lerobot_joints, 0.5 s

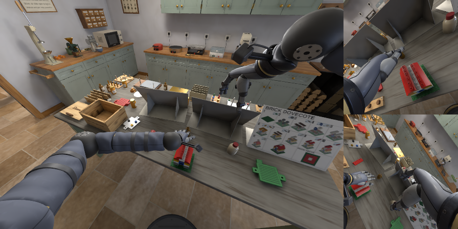R joints 127 60 -96 123 89 -81 57, 460 -204 481, -1 0 -100, 99 14 -1, 89, tips 15 -5 124, 24 99 125, 6 99 125, -10 40 66, -22 39 60. L joints 64 18 -90 106 28 -73 75, 477 -61 149, 0 -6 -100, -94 34 -2, 30, tips 64 -98 77, 26 -139 103, 5 -149 107, -17 -135 106, -40 -115 92. Torso joints 796. Base. Head 0 43. Camera 133 0 713, 73 0 -68, 0 -100 0
{"right_j1.pos": 126.7, "right_j2.pos": 59.6, "right_j3.pos": -95.7, "right_j4.pos": 122.8, "right_j5.pos": 89.4, "right_j6.pos": -81.4, "right_j7.pos": 56.7, "right_grip.pos": 92, "right_thumb_x.pos": 14.8, "right_thumb_y.pos": -5.1, "right_thumb_z.pos": 124.4, "right_index_x.pos": 23.6, "right_index_y.pos": 98.6, "right_index_z.pos": 125.3, "right_middle_x.pos": 6.2, "right_middle_y.pos": 98.9, "right_middle_z.pos": 125.5, "right_ring_x.pos": -9.9, "right_ring_y.pos": 40.2, "right_ring_z.pos": 66.1, "right_little_x.pos": -21.6, "right_little_y.pos": 39.3, "right_little_z.pos": 59.7, "left_j1.pos": 63.8, "left_j2.pos": 18.2, "left_j3.pos": -90.3, "left_j4.pos": 106.2, "left_j5.pos": 28.1, "left_j6.pos": -73.5, "left_j7.pos": 75.0, "left_grip.pos": 32, "left_thumb_x.pos": 63.7, "left_thumb_y.pos": -98.2, "left_thumb_z.pos": 77.4, "left_index_x.pos": 26.5, "left_index_y.pos": -138.8, "left_index_z.pos": 102.6, "left_middle_x.pos": 4.5, "left_middle_y.pos": -148.5, "left_middle_z.pos": 106.8, "left_ring_x.pos": -16.9, "left_ring_y.pos": -135.4, "left_ring_z.pos": 106.4, "left_little_x.pos": -40.3, "left_little_y.pos": -115.2, "left_little_z.pos": 92.5, "t1.pos": 796.3, "forward.pos": 0.0, "left.pos": 0.0, "turn_left.pos": 0.0, "pan.pos": 0.0, "tilt.pos": 43.0}

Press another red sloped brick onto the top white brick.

{"right_j1.pos": 126.7, "right_j2.pos": 59.6, "right_j3.pos": -95.7, "right_j4.pos": 122.8, "right_j5.pos": 89.4, "right_j6.pos": -81.4, "right_j7.pos": 56.7, "right_grip.pos": 93, "right_thumb_x.pos": 15.0, "right_thumb_y.pos": -5.3, "right_thumb_z.pos": 124.4, "right_index_x.pos": 23.6, "right_index_y.pos": 98.8, "right_index_z.pos": 125.8, "right_middle_x.pos": 6.1, "right_middle_y.pos": 98.8, "right_middle_z.pos": 125.5, "right_ring_x.pos": -9.9, "right_ring_y.pos": 40.2, "right_ring_z.pos": 66.2, "right_little_x.pos": -21.4, "right_little_y.pos": 39.3, "right_little_z.pos": 59.8, "left_j1.pos": 63.8, "left_j2.pos": 18.2, "left_j3.pos": -90.3, "left_j4.pos": 106.2, "left_j5.pos": 28.1, "left_j6.pos": -73.5, "left_j7.pos": 75.0, "left_grip.pos": 0, "left_thumb_x.pos": 27.0, "left_thumb_y.pos": -50.5, "left_thumb_z.pos": 84.3, "left_index_x.pos": 17.5, "left_index_y.pos": -49.3, "left_index_z.pos": 124.9, "left_middle_x.pos": 5.5, "left_middle_y.pos": -43.8, "left_middle_z.pos": 79.1, "left_ring_x.pos": -10.4, "left_ring_y.pos": -40.4, "left_ring_z.pos": 74.9, "left_little_x.pos": -23.0, "left_little_y.pos": -39.0, "left_little_z.pos": 75.1, "t1.pos": 796.3, "forward.pos": 0.0, "left.pos": 0.0, "turn_left.pos": 0.0, "pan.pos": 0.1, "tilt.pos": 43.0}
